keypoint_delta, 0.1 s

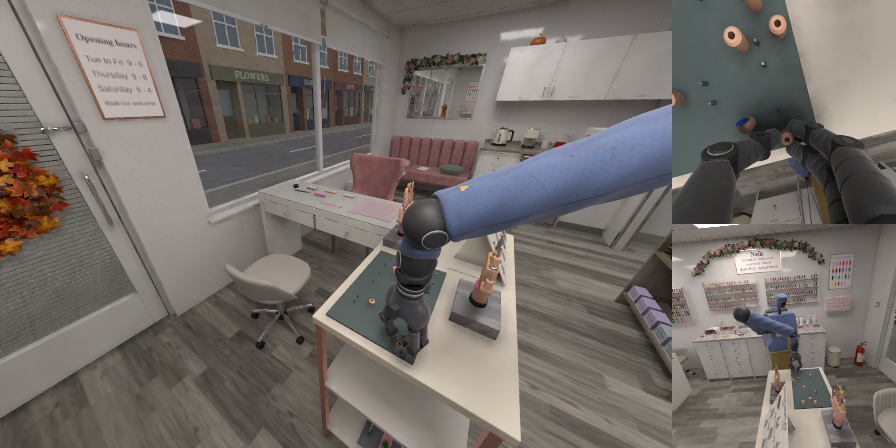R 161 541 370, 0 100 1, 58 1 -82, 6, tips 0 -15 178, 15 14 179, -15 14 179. Camera 1413, 0 47 88, 100 0 0

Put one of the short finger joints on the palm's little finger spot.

R500500500503501495496500505t500503498i500499498m500498498
